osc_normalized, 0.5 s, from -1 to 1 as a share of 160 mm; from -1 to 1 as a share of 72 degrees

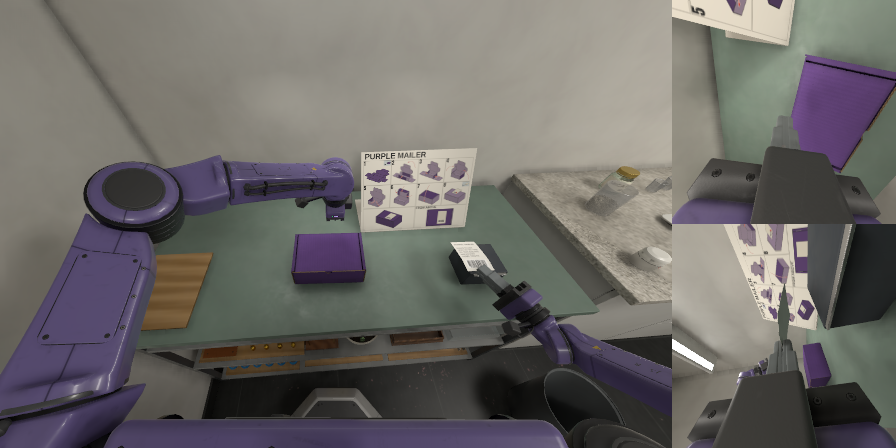R 441 -409 984, 88 48 0, -1 0 -100, 0. L 605 6 1034, 34 2 -94, -94 -3 -34, 0. Base. Head 0 49. Camera 127 1 1539, 66 0 -75, 0 -100 0

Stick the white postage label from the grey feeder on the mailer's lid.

[0.081, 0.718, 0.013, -0.005, 0.005, -0.003, 1.00, -0.001, 0.001, 0.003, 0.000, 0.000, 0.000, 1.00, 0.000, 0.000, 0.000, 0.000, 0.000]
